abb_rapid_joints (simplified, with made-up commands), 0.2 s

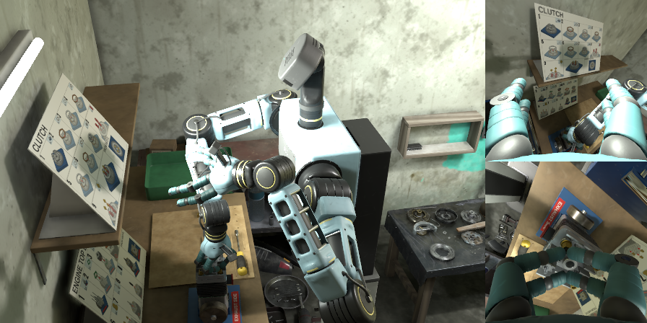R joints 83 1 -106 96 79 -80 68, 340 66 206, 5 -8 -100, 86 51 0, 1, tips 19 -8 109, 19 9 109, -19 6 107, -19 -6 107. L joints 11 70 41 143 -80 68 -58, 384 204 640, 74 -59 -32, -54 -81 23, 112, tips 19 66 131, 19 -66 131, -19 -66 131, -19 66 131. Torso joints 865. Base. Camera 399 1167 1305, -11 -83 -55, -99 16 -3
T_ROB_R: MoveAbsJ [82.7,0.5,-106.2,96.2,78.5,-79.6,68.1], v10, fine, tool0;
T_ROB_R: g_MoveTo 0.6;
T_ROB_R: Set_thumb [18.6,-8.0,108.7];
T_ROB_R: Set_index [18.6,8.8,108.7];
T_ROB_R: Set_middle [-18.6,5.6,107.3];
T_ROB_R: Set_ring [-18.6,-5.7,107.3];
T_ROB_L: MoveAbsJ [11.0,70.2,40.8,143.3,-79.7,68.0,-57.8], v10, fine, tool0;
T_ROB_L: g_MoveTo 111.7;
T_ROB_L: Set_thumb [18.6,66.1,131.0];
T_ROB_L: Set_index [18.6,-66.2,131.0];
T_ROB_L: Set_middle [-18.6,-66.2,131.0];
T_ROB_L: Set_ring [-18.6,66.2,131.0];
Set_torso [864.9];
Set_base [0.0,0.0,0.0];

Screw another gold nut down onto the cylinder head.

T_ROB_R: MoveAbsJ [80.1,0.8,-104.3,95.5,80.1,-82.0,106.1], v60, fine, tool0;
T_ROB_R: g_MoveTo 0.0;
T_ROB_R: Set_thumb [18.6,-2.0,104.5];
T_ROB_R: Set_index [18.6,0.0,102.4];
T_ROB_R: Set_middle [-18.6,-1.9,101.8];
T_ROB_R: Set_ring [-18.6,1.8,101.7];
T_ROB_L: MoveAbsJ [10.9,70.0,40.8,143.3,-79.7,68.1,-57.9], v10, fine, tool0;
Set_base [-0.1,0.1,0.0];
